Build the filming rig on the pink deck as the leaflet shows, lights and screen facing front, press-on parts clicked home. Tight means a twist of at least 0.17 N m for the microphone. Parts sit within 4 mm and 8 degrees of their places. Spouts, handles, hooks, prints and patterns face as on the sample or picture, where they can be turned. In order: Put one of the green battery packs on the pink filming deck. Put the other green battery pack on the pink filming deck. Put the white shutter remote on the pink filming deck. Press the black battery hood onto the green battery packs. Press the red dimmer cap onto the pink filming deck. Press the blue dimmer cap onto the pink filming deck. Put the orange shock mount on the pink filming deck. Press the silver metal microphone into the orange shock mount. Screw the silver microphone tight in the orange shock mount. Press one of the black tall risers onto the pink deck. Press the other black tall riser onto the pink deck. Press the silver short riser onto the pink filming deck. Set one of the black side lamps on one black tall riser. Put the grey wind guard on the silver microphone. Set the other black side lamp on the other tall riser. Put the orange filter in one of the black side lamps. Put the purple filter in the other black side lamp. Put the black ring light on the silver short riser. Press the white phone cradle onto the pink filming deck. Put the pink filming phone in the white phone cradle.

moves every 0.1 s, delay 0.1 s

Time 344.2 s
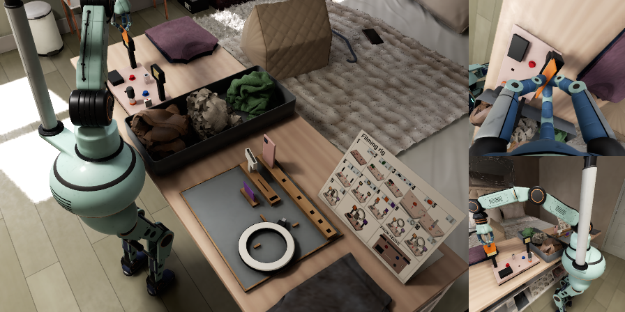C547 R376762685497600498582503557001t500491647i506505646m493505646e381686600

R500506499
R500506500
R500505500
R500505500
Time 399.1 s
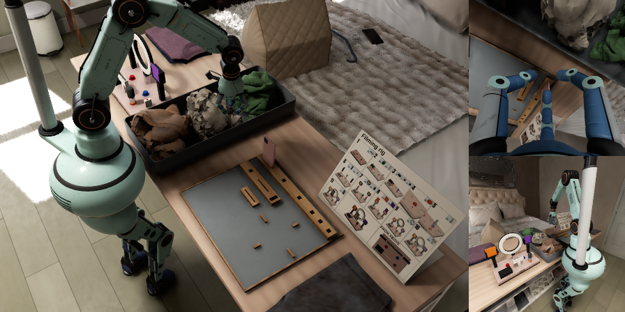C547 R498765551499600501585500553038t500473647i523513646m477514646e425654537

R549510474
R549509473
R547510474
R544513476
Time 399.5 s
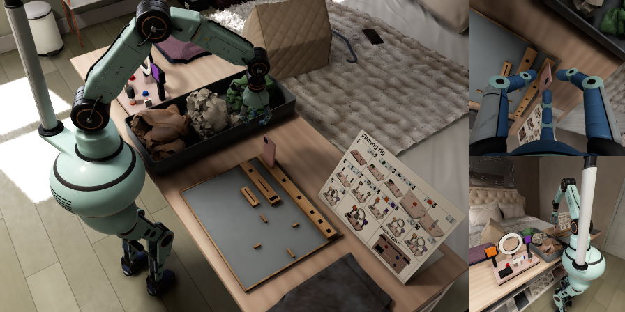C547 R521769538499600501585500553038t500473647i523513646m477514646e445667532

R535517481
R520521489
R508518496
hold
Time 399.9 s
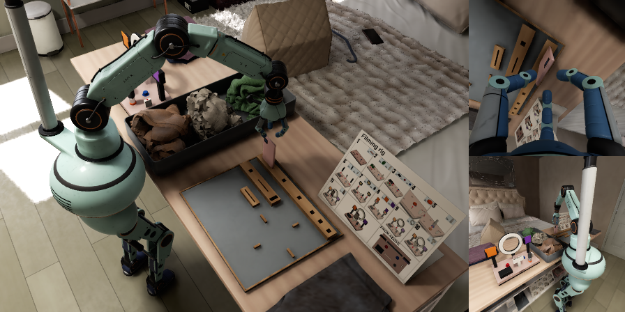C547 R531777533499600501585500553038t500473647i523513646m477514646e453675530

hold
R500500500500500499500
hold
hold
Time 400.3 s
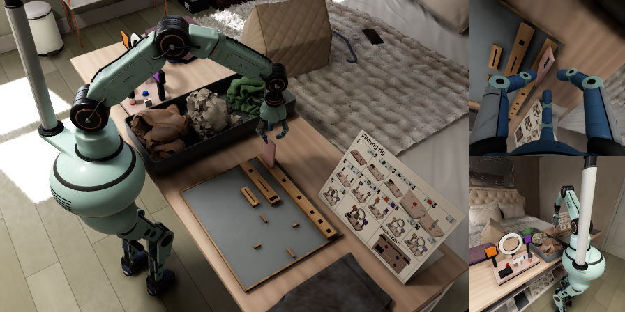C547 R531778532501600501585499553038t500473647i523513646m477514646e454676530

hold
R500506500t500505500i496498500m503498500
R500513499500499499500
R500517499i496498500m503498500
R500516500t500504498i495497498m504497498
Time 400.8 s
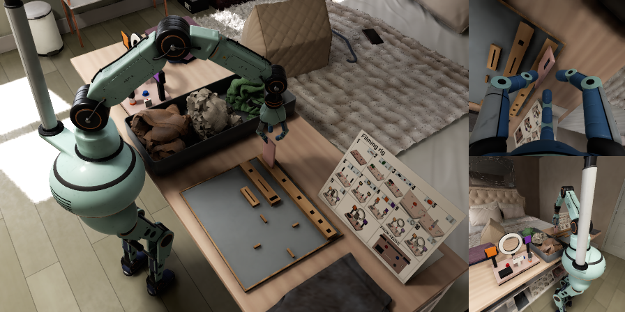C547 R532780532501600501585499553032t500476647i521512647m479513646e454677530

R500516500t500501500i499499500m501499500
R500515500t500505498i494497497m505497498
R500509500t500509497i489494495m511494496
Rt500499501i501501501m499500501
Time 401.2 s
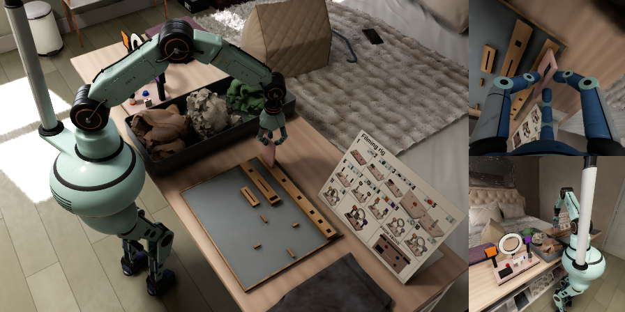C547 R532787532501600501585498553025t500479646i518510646m482511645e456680530

hold
Rt500493503i508504504
Rt500497501
hold
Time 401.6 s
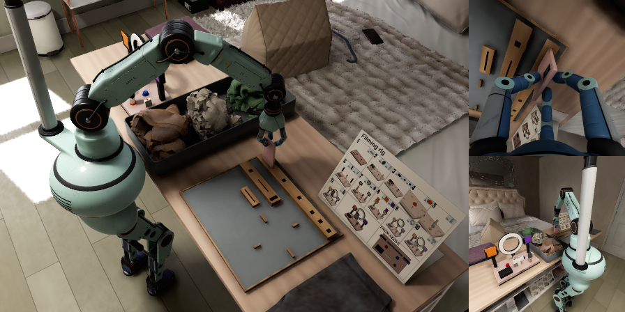C547 R532788532501600501585498553026t500478647i518511647m482510646e457680530

Ri501500500
Rt500506500i495497500m504498501
hold
Rt500506500m504498500
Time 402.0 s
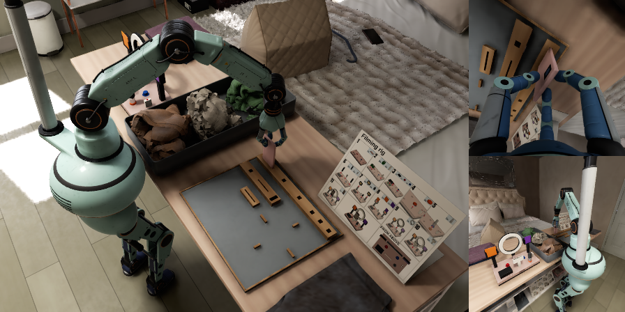C547 R532788532502600501585498553027t500479647i519511647m481510647e457680530

Rt500506499i495497499m506497499
Rt500506500i495497500m506497500
Rt500506500i495497500m505497500
Rt500500499i495497500m500500499
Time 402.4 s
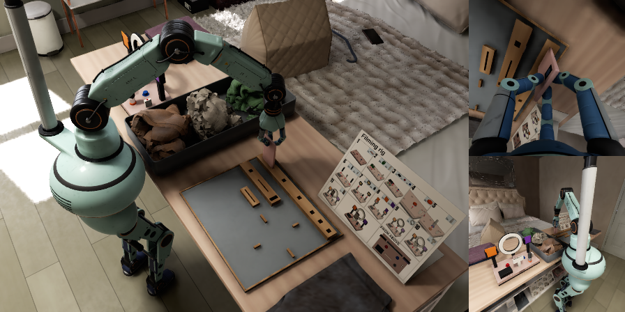C547 R532788532502600501585498553014t500486647i513508647m487508647e457680530

Rt500499499i494496499m499500499
Ri493495499
Rt500505498i496497497m504497498
Rt500512495i490493493m512493494
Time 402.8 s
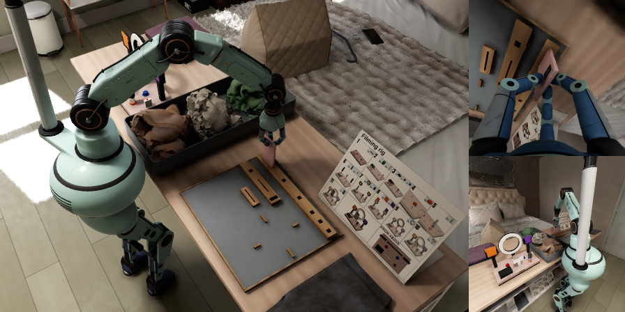C547 R532788532501600501585498553011t500485647i509506648m487508647e457680530

Rt500518491i484489487m518489489
R500498500t500518490i483487486m517489488
R500490500i484487487m513489490
R500478500i485487488m512489491
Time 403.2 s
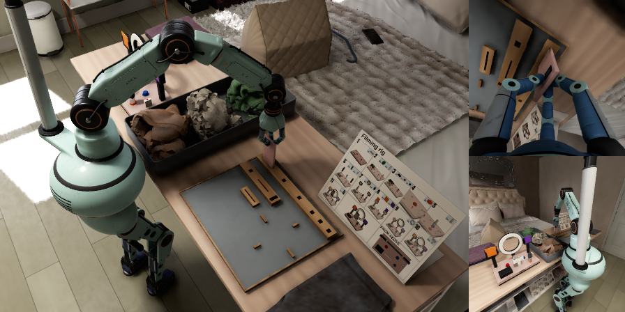C547 R532788532501600501585498553004t500487646i506506646m494506644e457680530

R498464502499499500500t500516491i486486488
R495454506499496500500m512488491
R487452513500492500500
R480456520500487500500
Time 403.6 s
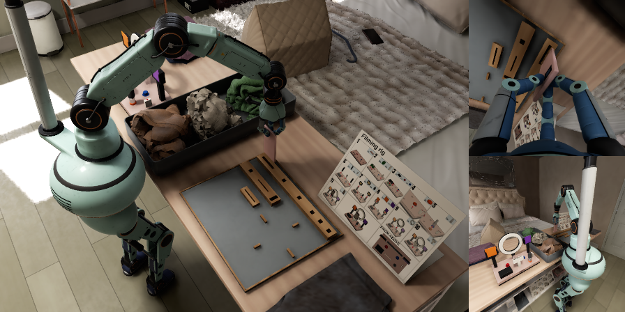C547 R531774533502600500583499556003t500487646i506506645m494506644e451674531

R473463527500482500500t500517491i487486489m511488491
R468470531500479501500
R465476533500477501500
R464478534500476501500i488485489
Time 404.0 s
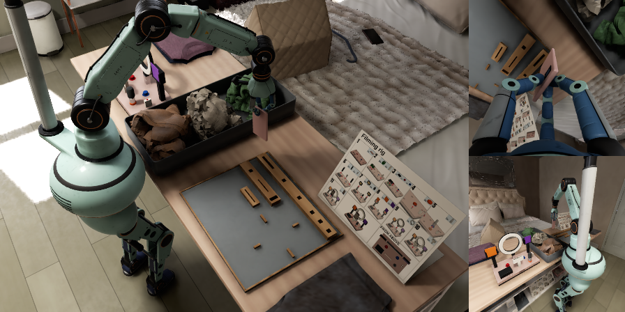C547 R520758544502600500567499574003t500487647i506505645m494505644e439662534

R464478535500476500500
R464479535500477500500t500518490m510487491
R464479535500477501500t500517491i483489488m515490490
R464479535500476501500
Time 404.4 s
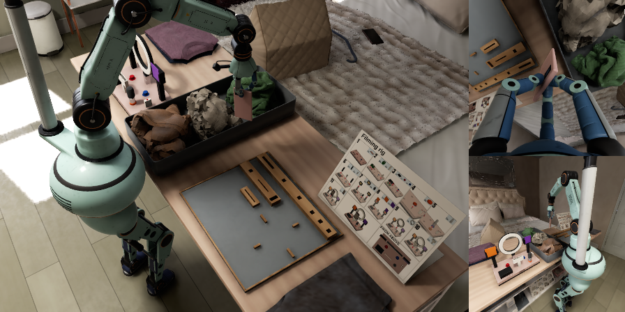C547 R504748559502600500537499593003t500487647i506505645m494505644e425654538

R464480534500476501500
R464480534500476501500
R463481533500476501500
R462483533500476501500
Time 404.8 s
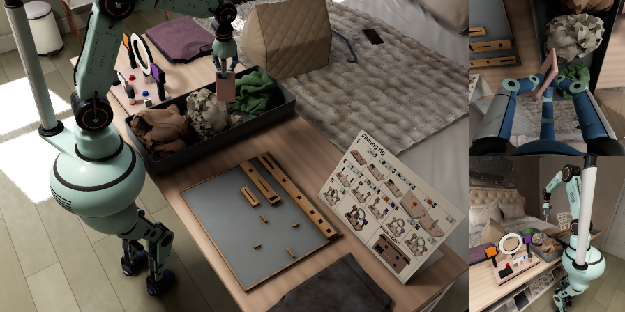C547 R488740574501600500501500600003t500487647i505505645m494505644e413649540

R461484532501476501500
R460486531501476501500
R460487530500476500500i484487487m514489489
R459488529500476500500
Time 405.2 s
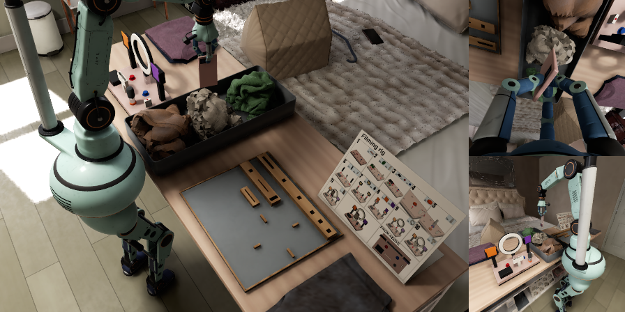C547 R471733588501600500465500594003t500487647i505505645m494505644e403646540

R459490528500476501500
R459492527500476501500
R458493526501476501500
R456493526501476501500
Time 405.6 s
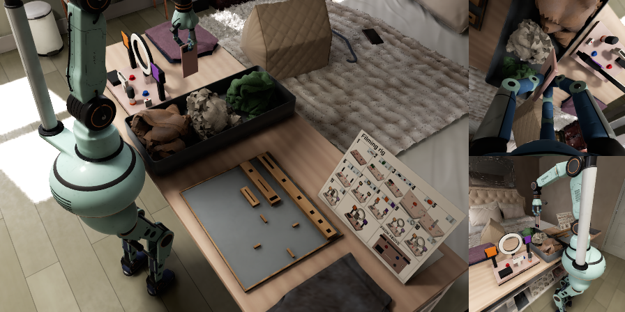C547 R451728602501600500430501572003t500487647i506505645m494505644e395644538

R456495524500476501500
R456497523500476501500
R456499522500476500500
R455500522500476500500
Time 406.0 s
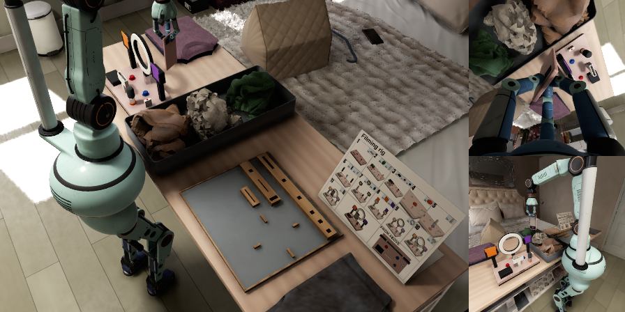C547 R434727612501600500411501546003t500487647i506505645m494505644e393644538

R454500521500476501500
R454501520501476501500
R455502520501476501500
R454503520500476501500
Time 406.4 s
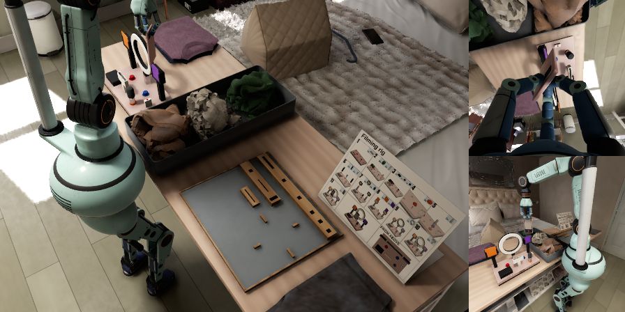C547 R414727621501600500401501511003t500487647i506505645m494505644e390644540

R454503521500476501500
R454504521500476501500
R454510520500476501500
R456518519500477501500
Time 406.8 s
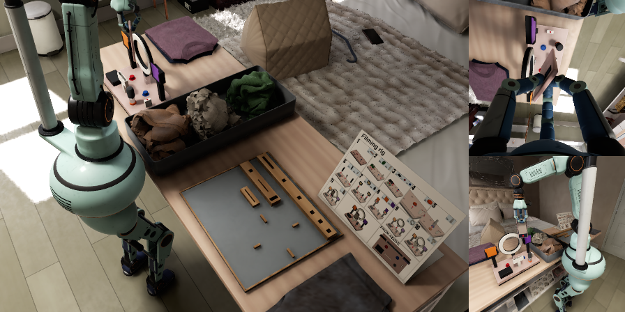C547 R394729630501600500403501474003t500487647i506505645m494505644e388646546

R461529516500480501500
R469539514501484501500
R480545509501490500500
R490546504501495500500
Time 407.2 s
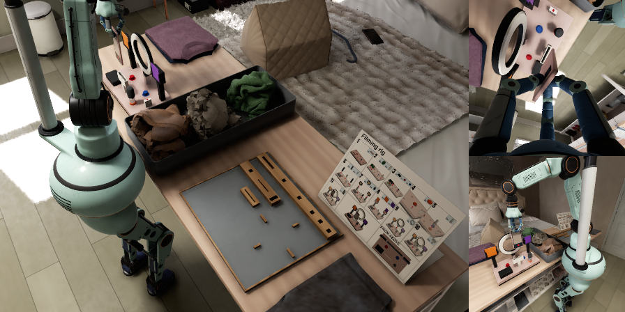C547 R377741638501600500416500447003t500487647i506505645m494505644e384649556

R497538502500498501500
R500527500500499501500
R501513500
R500504500
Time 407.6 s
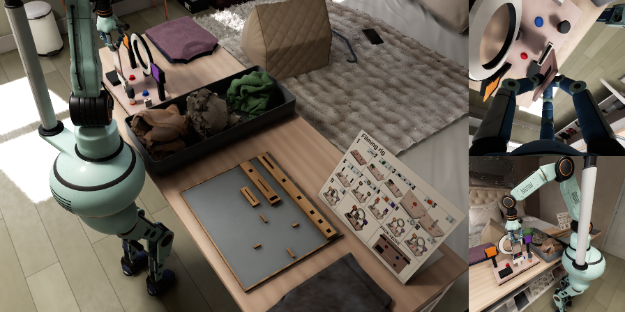C547 R374757639500600500419500442003t500487647i506505645m494505644e383652564

hold
hold
hold
R501500499501501499500
R501501499502501498500
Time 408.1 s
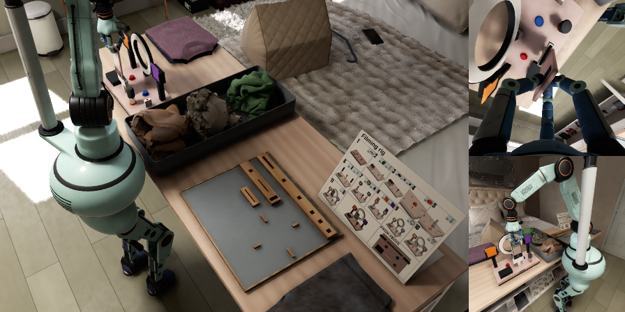C547 R374758639500600500419500442003t500487647i506505645m494505644e383653564

R500502498503501497500
R500502499503502497500
R501503499502501497500
R501504500
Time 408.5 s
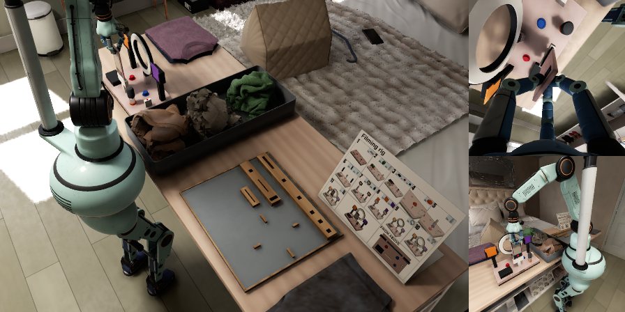C547 R374759638504600504417506444003t500487647i506505645m494505644e382652563

R500505500501500500500i484486487m513488489
R500505500
R500505499
R500505499
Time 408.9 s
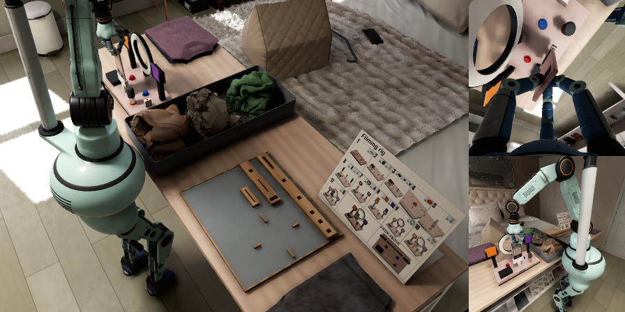C547 R374762639505600505417507444003t500487647i506505645m494505644e382652564

R500505500
R500505500
R500505500
R500505500
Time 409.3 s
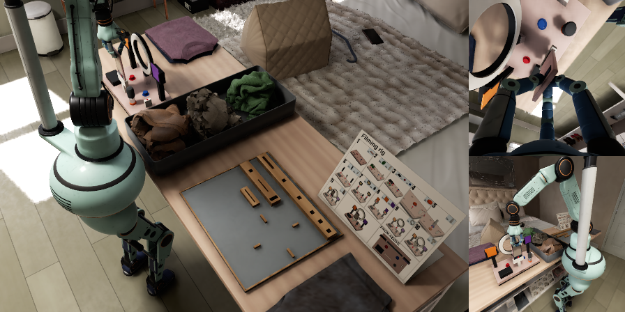C547 R374764638505600505417507444003t500487647i506505645m494505644e382653564

R500505500
R500505500
R500505500
R500506500
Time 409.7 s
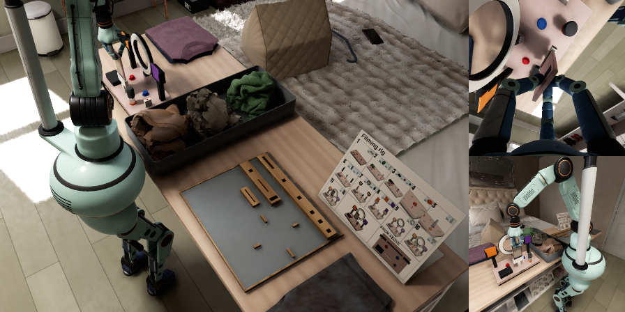C547 R374766638505600505417507444003t500487647i506505645m494505644e382653566

R500505500
R500499500
hold
R500500500
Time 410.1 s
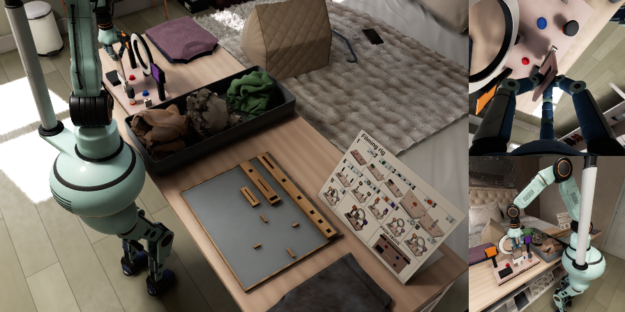C547 R374768639505600505417507444003t500487647i505505645m494505644e382654566

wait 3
Rt500516491i485488488m513489490
Rt500508496i493493495m506494496
Rt500499500i501500500m499500500
Rt500498500i502501500m498501500
Rt500496500i504502500m496502500
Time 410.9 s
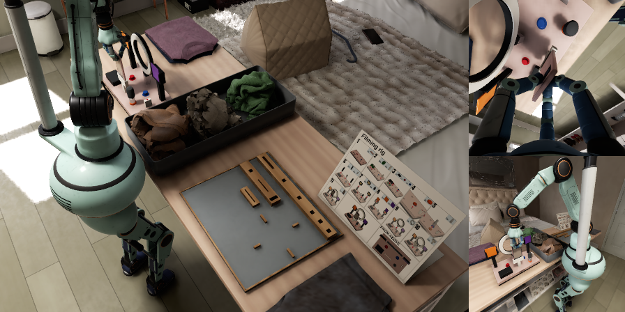C547 R374767639505600505417507444005t500485647i506505645m493505644e382654566

Rt500494499i509505500m493503500
Rt500494499i511505500m492504501
Rt500498500i508503501m493503502
hold
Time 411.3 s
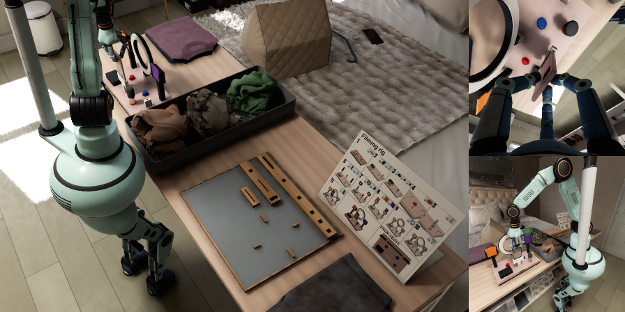C547 R374768639505600505417507444018t500479646i513509645m488508644e382654566

R500494500
R500484500t500501500
R500470500
R500458500
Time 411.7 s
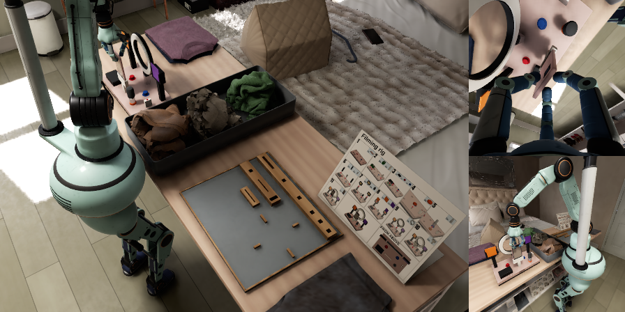C547 R374764639505600505417507444024t500480647i517510646m484510646e382653565

R500458500
R500468500
R500481500
R500493500
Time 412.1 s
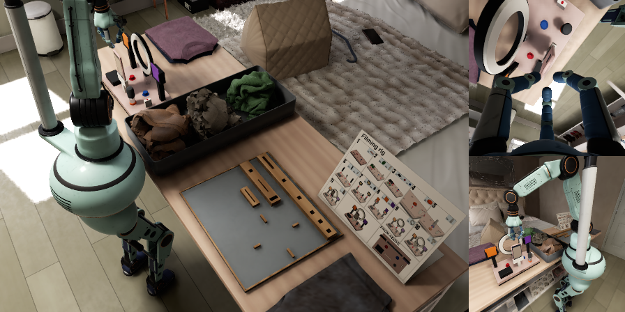C547 R374748638505600506417507444024t500480647i517510646m484510646e383649557

hold
hold
hold
hold
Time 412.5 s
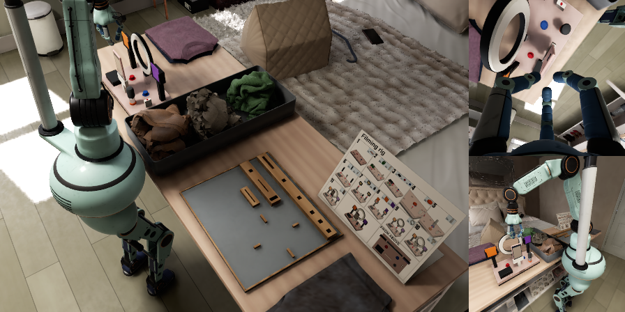C547 R374746638505600505417507444024t500480647i517510646m484510646e383649557

hold
hold
hold
hold
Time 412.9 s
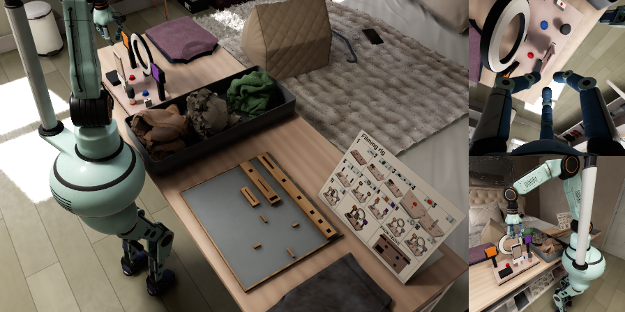C547 R374746638505600505417507444024t500480647i517510646m484510646e383649557

hold
hold
hold
hold
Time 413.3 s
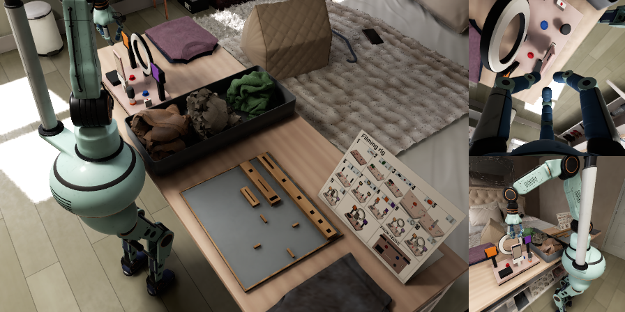C547 R374746638505600505417507444024t500480647i517510646m484510646e383649557

hold
hold
hold
hold
